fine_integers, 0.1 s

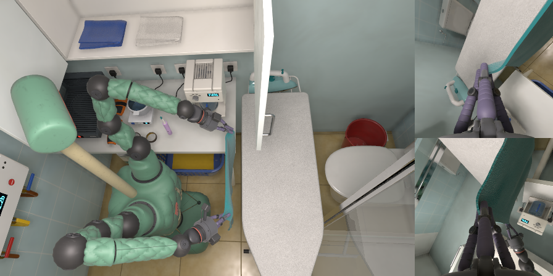R 463 -132 1107, 63 55 -56, -66 0 -75, 6. L 473 247 1125, 75 -8 -66, -42 -83 -37, 5. Camera 543 -349 2297, -13 43 -89, 99 5 -12
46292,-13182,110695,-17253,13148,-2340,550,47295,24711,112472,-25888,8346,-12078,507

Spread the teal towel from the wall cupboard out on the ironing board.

48644,-13165,105428,-17383,13411,-2049,0,49850,24733,106803,-26202,8457,-11484,0
